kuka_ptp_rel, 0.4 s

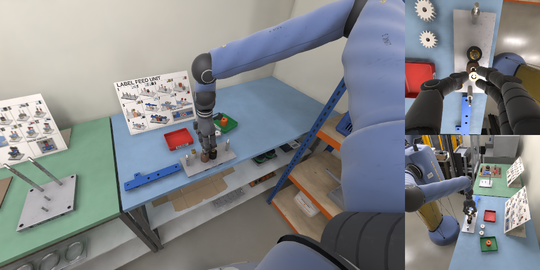R joints 113 41 -119 126 -70 8 -16, 610 -199 114, -2 0 -100, -99 -13 2, 13, tips 0 -19 177, 15 16 178, -15 18 178. Torso joints 704. Base. Camera 134 -32 674, 68 -22 -70, -32 -95 0

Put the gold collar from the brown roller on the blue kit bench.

PTP_REL {A1 1.40, A2 0.02, A3 0.15, A4 0.21, A5 -0.31, A6 1.41, A7 0.18}
GRIP(6.9)
SET_thumb({thumb_x 0.0, thumb_y -1.2, thumb_z 0.6})
SET_index({index_x 0.0, index_y 1.0, index_z 1.0})
